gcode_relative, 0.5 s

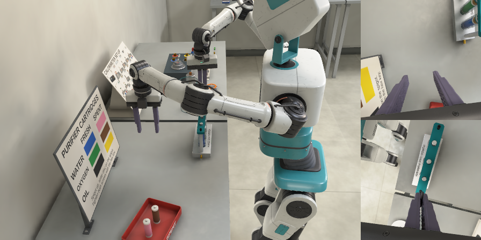R 404 -153 223, 0 0 -100, 97 24 0, 4. L 570 150 203, 0 0 -100, -99 -13 0, 60. Base. Camera 136 1225 995, 22 -80 -55, -97 -23 -6

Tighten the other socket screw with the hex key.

T1 G91 G1 X-1.8 Y20.7 Z28.0 A0.1 B0.0 C46.4 S0.0
